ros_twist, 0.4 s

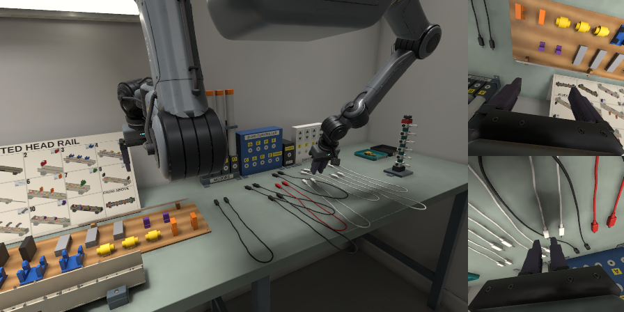R 266 -339 64, 43 -9 -90, 21 98 0, 20. L 314 290 203, 25 0 -97, 0 100 0, 94. Base. Camera -411 326 428, 87 -39 -31, -42 -91 -5

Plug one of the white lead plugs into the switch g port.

right_twist: {linear: {x: 0.021, y: -0.002, z: -0.044}, angular: {x: 0.00, y: 0.00, z: 0.00}}
right_gripper: {position: 0.020}
left_twist: {linear: {x: 0.000, y: 0.000, z: 0.000}, angular: {x: 0.00, y: 0.00, z: 0.00}}
left_gripper: {position: 0.094}
cmd_vel: {linear: {x: 0.000, y: 0.000}, angular: {z: 0.000}}
